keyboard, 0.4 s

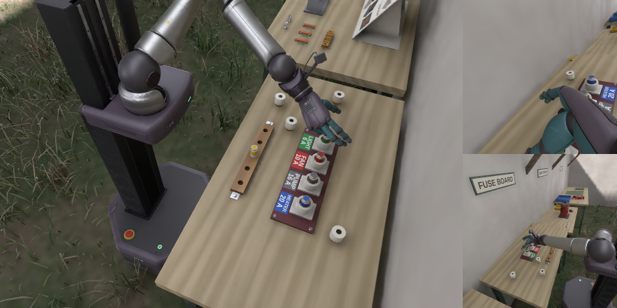R 319 726 663, 80 60 -1, -1 0 -100, 96, tips 15 -12 123, 23 106 124, 6 107 125, -10 41 66, -22 39 60. Base. Camera 848, 0 79 61, 100 0 0

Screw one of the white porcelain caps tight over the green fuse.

> d8 r20 w27 q17 j7 x29 thumb 0 21 2 index 0 -21 1 middle 0 -17 -1
